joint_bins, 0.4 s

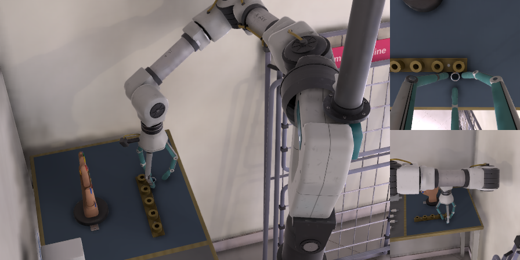R joints 71 68 -102 102 -105 62 -41, 405 -329 13, 0 1 -100, -17 -98 0, 38, tips 0 -25 200, 22 13 199, -22 13 200. Torso joints 454. Base. Camera 202 904 1357, 5 -73 -68, -100 -7 0

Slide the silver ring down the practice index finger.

128 128 128 128 128 128 128 45 128 134 128 124 125 128 128 128 128 128 128 128 128
